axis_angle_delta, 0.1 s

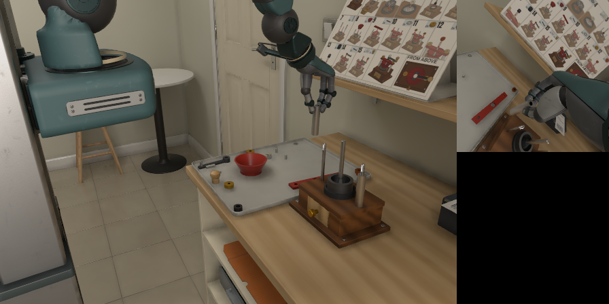R 564 10 250, 5 0 -100, 100 -1 5, 9, tips 15 33 124, 24 58 125, 7 55 126. Base. Camera -37 -667 525, 42 81 -40, 88 -48 -4

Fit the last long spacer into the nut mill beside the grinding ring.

position: -0.9 -3.6 0.6; rotation: -0.09 0.12 -0.99 4.0; gripper: 0.0; thumb: 0.0 0.9 -0.2; index: -0.1 -0.5 -0.2; middle: 0.0 -0.4 -0.2
base: 0.0 0.0 0.0
